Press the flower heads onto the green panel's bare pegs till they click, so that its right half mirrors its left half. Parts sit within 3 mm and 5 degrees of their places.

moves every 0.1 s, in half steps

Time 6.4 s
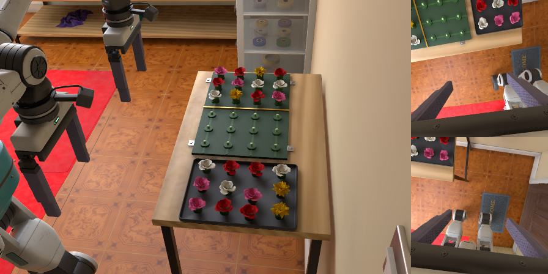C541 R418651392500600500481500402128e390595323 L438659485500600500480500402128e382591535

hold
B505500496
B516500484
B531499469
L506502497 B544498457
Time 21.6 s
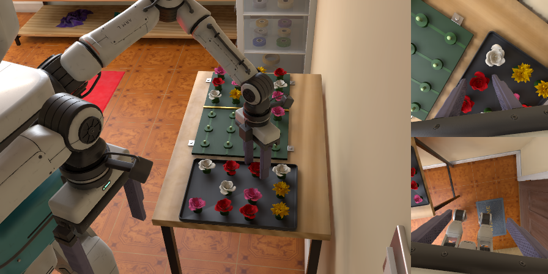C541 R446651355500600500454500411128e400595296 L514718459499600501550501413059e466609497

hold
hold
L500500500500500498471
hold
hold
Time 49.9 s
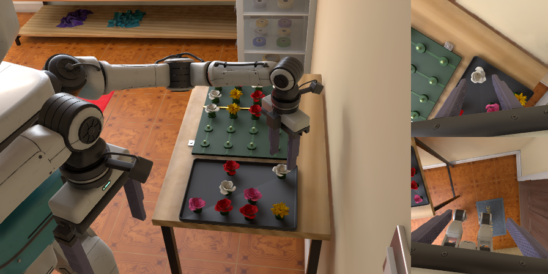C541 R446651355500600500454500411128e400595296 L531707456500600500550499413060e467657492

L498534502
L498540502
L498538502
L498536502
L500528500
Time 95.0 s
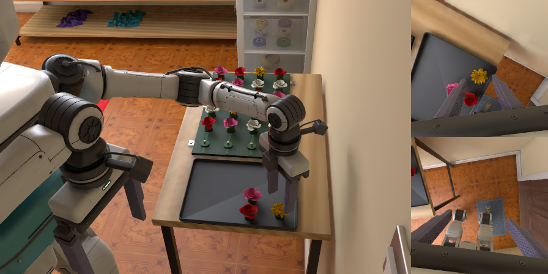C541 R446651355500600500454500411128e400595296 L525707422500600500542500409060e475657475

L500500500
L500504500
L500516500
L502530500
L502538500
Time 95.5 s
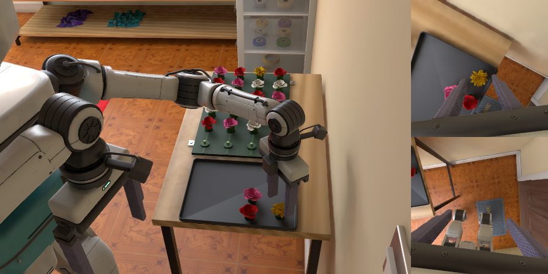C541 R446651355500600500454500411128e400595296 L525712422500600500542500409060e475658475

L500538500500498500500
L500534500
L500530500
L500518500
hold
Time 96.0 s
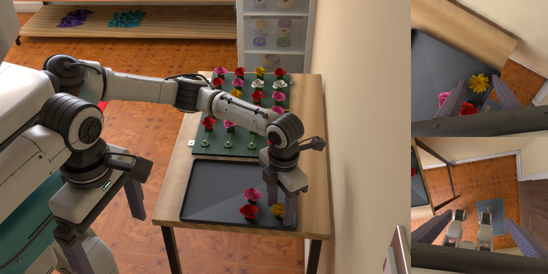C541 R446651355500600500454500411128e400595296 L525719422500600500543500410060e473662475

hold
L500498500500500500471
hold
L500500500
hold
hold
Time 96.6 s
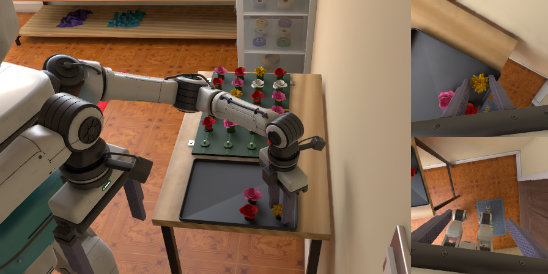C541 R446651355500600500454500411128e400595296 L525719422500600500543500410041e473662475

hold
L500496500
L500478500
L500454502
L500430510500500500493
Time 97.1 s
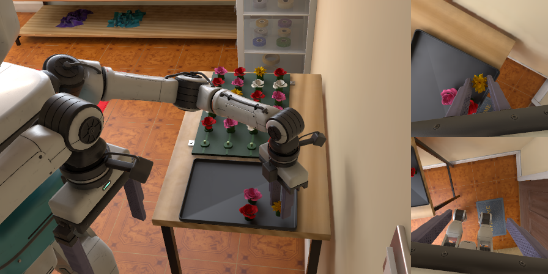C541 R446651355500600500454500411128e400595296 L525714422500600500543500410036e474660475

L496420525500500500504e508456523
L490440557e495454554
L483470586e477470575
L481490599e464480582
L480498603
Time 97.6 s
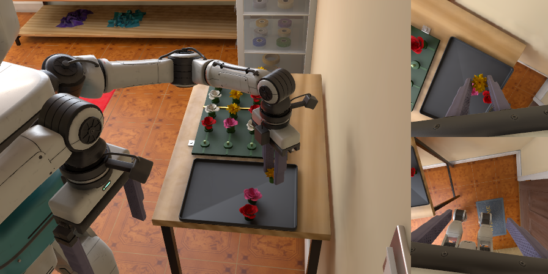C541 R446651355500600500454500411128e400595296 L523701437501600500543499410035e470651491

L480500603
L482500603
L482500603
L482500601
L482500601
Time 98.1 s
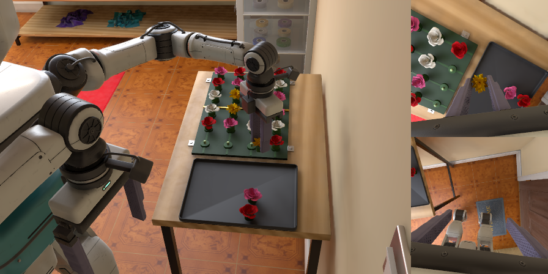C541 R446651355500600500454500411128e400595296 L517701468500600500543499410035e455641511

L481506597
L486524580
L491542554
L495548527
L497540509
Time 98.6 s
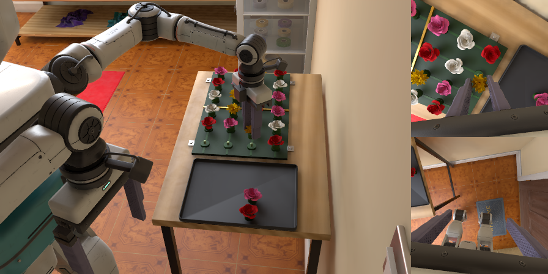C541 R446651355500600500454500411128e400595296 L513709486500600499543500410036e446632519

L500522500
L500508500500500500490
L500500500500500500490
L500500500500500500490
hold
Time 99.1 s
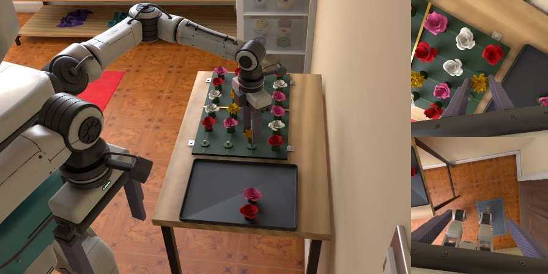C541 R446651355500600500454500411128e400595296 L513712487500600500543500410043e446632519

hold
hold
hold
L500506500
L500512502502500500500
L500514502
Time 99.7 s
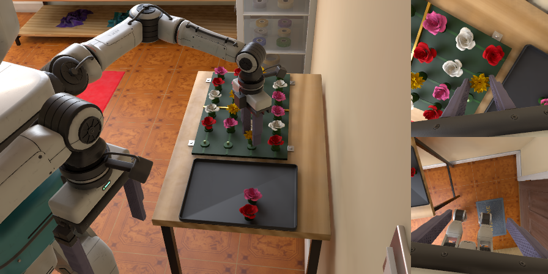C541 R446651355500600500454500411128e400595296 L514713487500600500543500409046e447633518

L500514500
L500514500
L500516500
L500522500
L500526500
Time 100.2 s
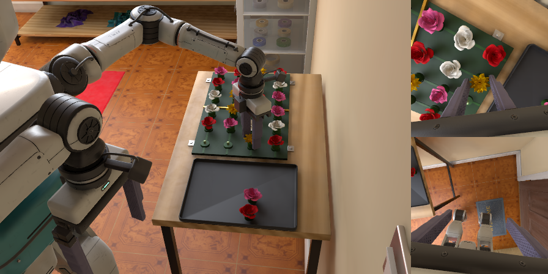C541 R446651355500600500454500411128e400595296 L513716487500600500543500410046e447634518

hold
hold
L500502502
L500496502
L500494500
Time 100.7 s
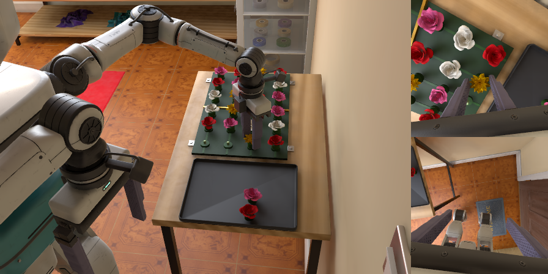C541 R446651355500600500454500411128e400595296 L513716487500600500542500409046e447633518

hold
hold
L500500500500500500500
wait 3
L500500500500500500514
hold
hold
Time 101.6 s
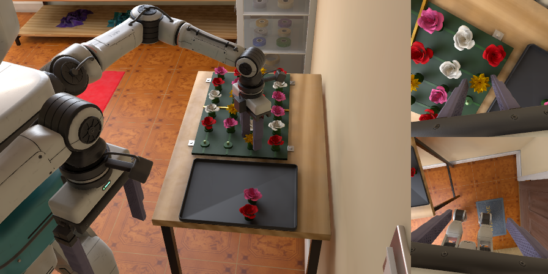C541 R446651355500600500454500411128e400595296 L513716487500600500542500409054e447633518

hold
L500490500
L500470500
L499448494
L496430480500498500500
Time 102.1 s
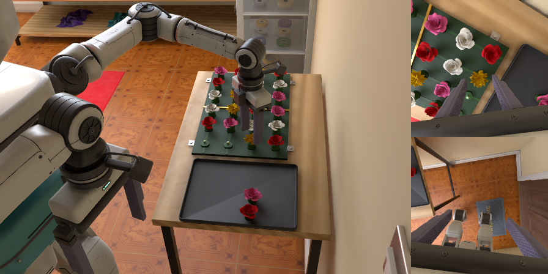C541 R446651355500600500454500411128e400595296 L513708485500600500543500410060e446632519

L495432458500496500500
L491462428500492502500
L489492404500488502500
L489502396500486500500
L489502394500488500500
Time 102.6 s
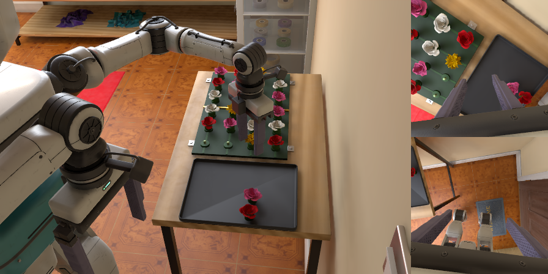C541 R446651355500600500454500411128e400595296 L511701466500600500550500414060e453640513

L487504395500488502500
L487506397500488500500
L489504396500488500500
L488504399500488500500
L488510401498486500500e541514436
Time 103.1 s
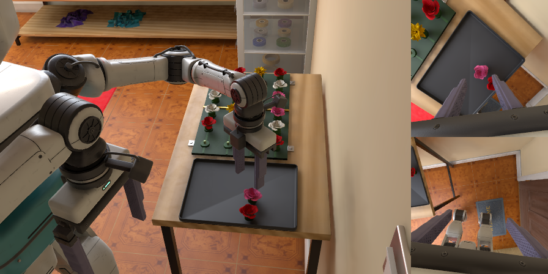C541 R446651355500600500454500411128e400595296 L507702434500600501561501421060e466653496

L491516414498488500500e531508448
L494524444e518512462
L497528470e507512481
L500516488
hold
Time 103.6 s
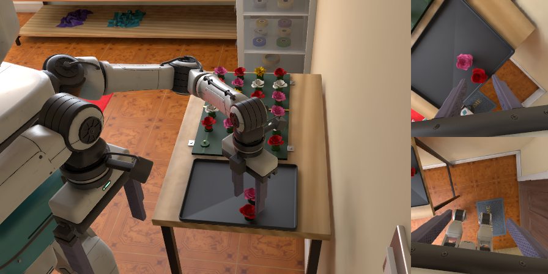C541 R446651355500600500454500411128e400595296 L506707423500600500564500423060e471655487

hold
L498500502
L498506502
L500520500
L500532500
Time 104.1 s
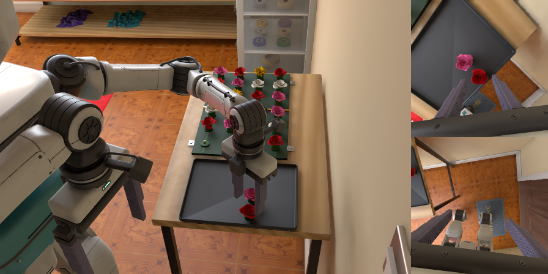C541 R446651355500600500454500411128e400595296 L506709423500600500564500423060e470656487

L500538500
L500538502500498500500
L500536500
L500528500
L500514500
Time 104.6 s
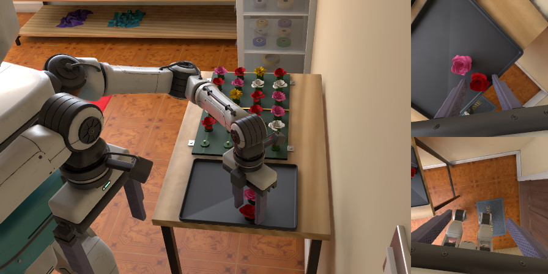C541 R446651355500600500454500411128e400595296 L506719423500600500565500424060e469659487

hold
hold
L500498500500500500471
hold
L500500500
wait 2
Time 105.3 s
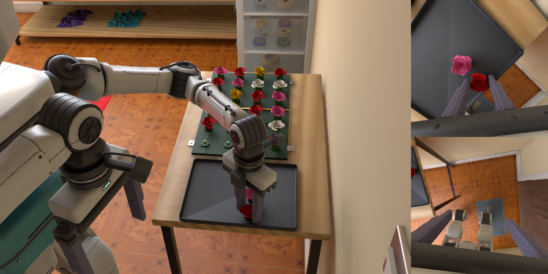C541 R446651355500600500454500411128e400595296 L506719423500600500565500424042e469659488

hold
L500492500
L500472500
L501448504
L498426513
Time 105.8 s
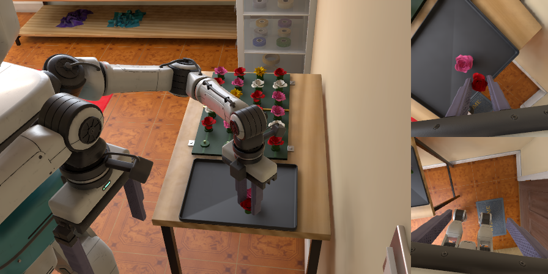C541 R446651355500600500454500411128e400595296 L506711424500600500565500424035e469658488

L494422532500500500493
L489448565
L486478594
L484494604
L484498604
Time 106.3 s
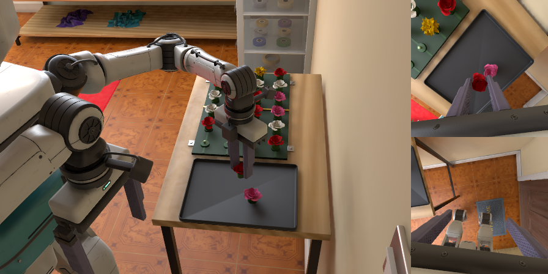C541 R446651355500600500454500411128e400595296 L503701443500600500565500424035e461648504

L484500604
L485500606
L483500607
L484500604
L484500604e432418530
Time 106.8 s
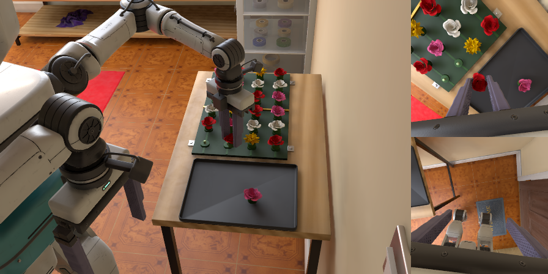C541 R446651355500600500454500411128e400595296 L498701475500600500565500424034e442626521

L485508598
L489526577
L493544552
L496548525
L499538508
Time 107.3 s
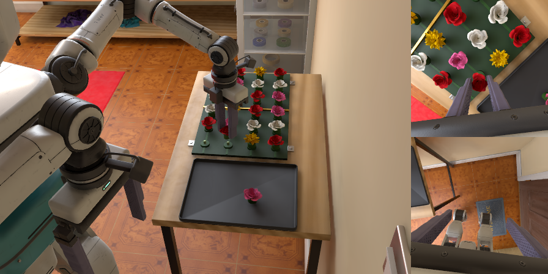C541 R446651355500600500454500411128e400595296 L496710490499600500565500424035e434616523

L500520500
hold
L500500498500500500490
L500500500500500500490
hold
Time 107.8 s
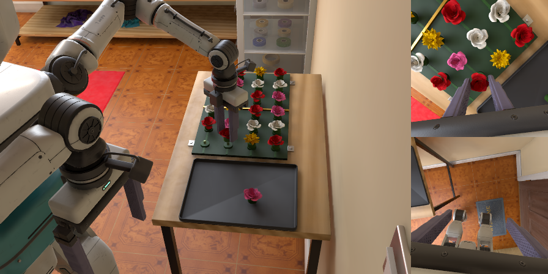C541 R446651355500600500454500411128e400595296 L496712490499600500565500424042e435617523

hold
hold
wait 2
L500504500
L502510498500502498500
L502514498
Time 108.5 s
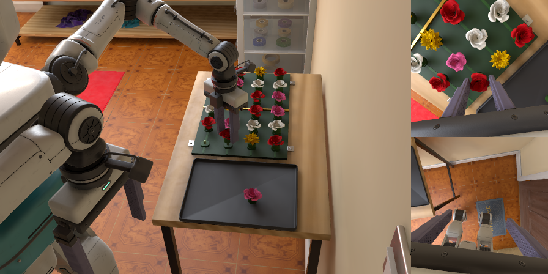C541 R446651355500600500454500411128e400595296 L496713490500600500564500423045e435617523

L500516500
L500516502
L500514500
L500514500
L500512500
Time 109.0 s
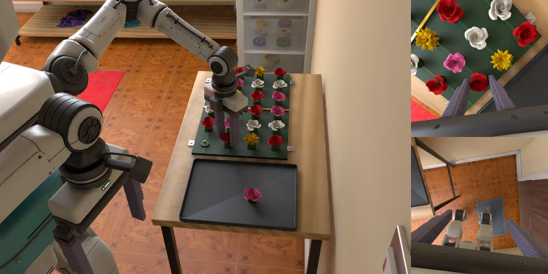C541 R446651355500600500454500411128e400595296 L496716490500600500564500423045e436618523

L500512500
hold
L500502500
L500496500
L500494500
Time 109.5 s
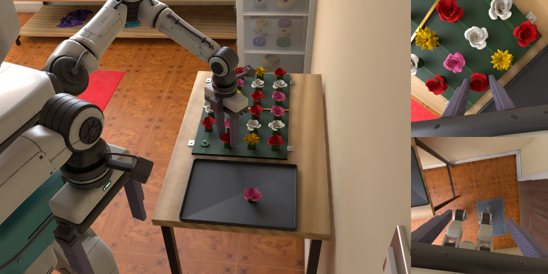C541 R446651355500600500454500411128e400595296 L496716490500600500564500423045e436618523

hold
hold
L500498500500500500500
hold
hold
hold
L500500500
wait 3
L500500500500500500515
hold
hold
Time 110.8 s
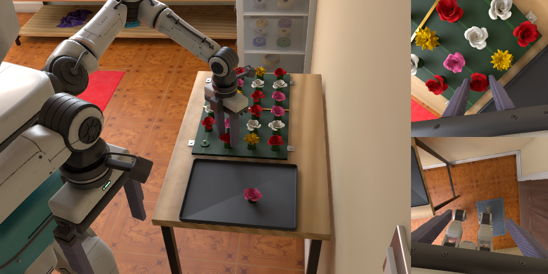C541 R446651355500600500454500411128e400595296 L496716490500600500564500423045e436618523

hold
hold
hold
L500494500
L500472500
L501448496500500498500
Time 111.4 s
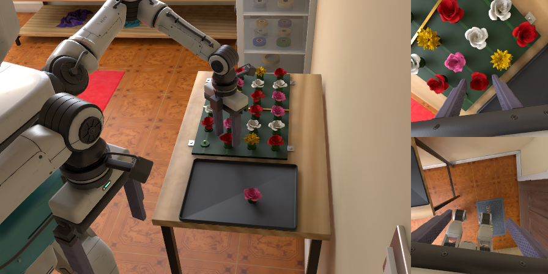C541 R446651355500600500454500411128e400595296 L496714490500600500564500423060e435618523

L505432481
L509430460
L518458430
L523490404
L526504396
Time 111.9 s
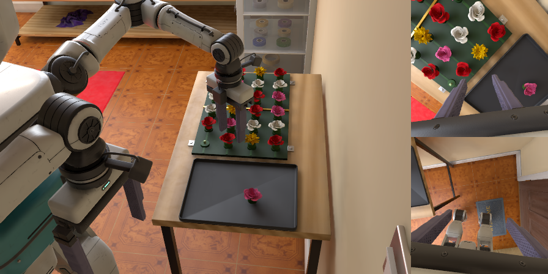C541 R446651355500600500454500411128e400595296 L500701475501600500564500423060e441624521

L526504396
L526504396
L526506396
L524510398500498500500
L522516407e554546427
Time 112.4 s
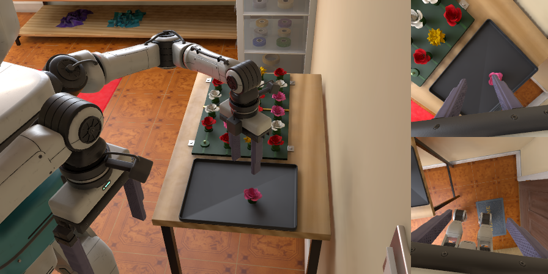C541 R446651355500600500454500411128e400595296 L507702446500600500565500424060e461649504

L517524434
L510528464
L503518485
hold
hold
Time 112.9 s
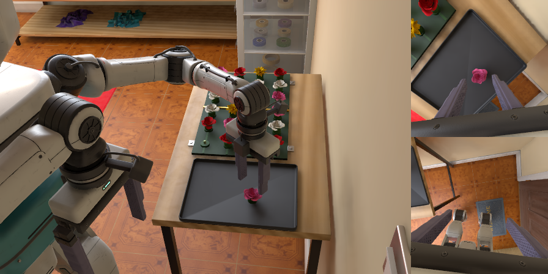C541 R446651355500600500454500411128e400595296 L510707436500600500565500424060e466653496

hold
L500516500
L500532500
L500538500500502500500
L500538500
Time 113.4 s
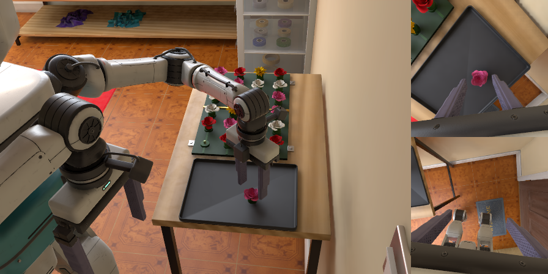C541 R446651355500600500454500411128e400595296 L509713436500600500564500424060e465655496

L502536498
L502532500
L500518500498500500500
hold
L500500502500500500500
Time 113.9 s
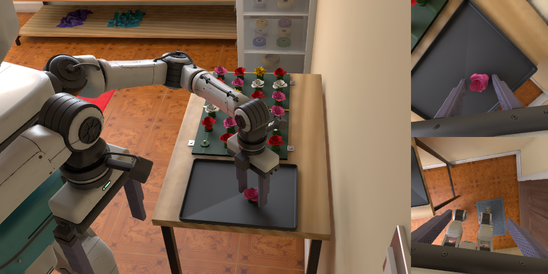C541 R446651355500600500454500411128e400595296 L510719436500600499564499423060e464657496

L500500500500500500469
L500500500
hold
hold
hold
hold
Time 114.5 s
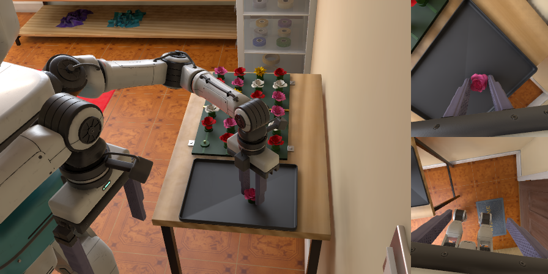C541 R446651355500600500454500411128e400595296 L510719436500600499564499423038e464657496

L500496500
L500480500
L500458500
L497434507
L491420518500500500493
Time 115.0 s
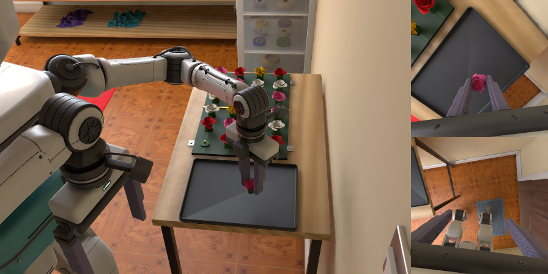C541 R446651355500600500454500411128e400595296 L509708437500600499564499423034e465654497

L476438545500500502504
L460466572
L453488588
L451496590500500500500
L451500590
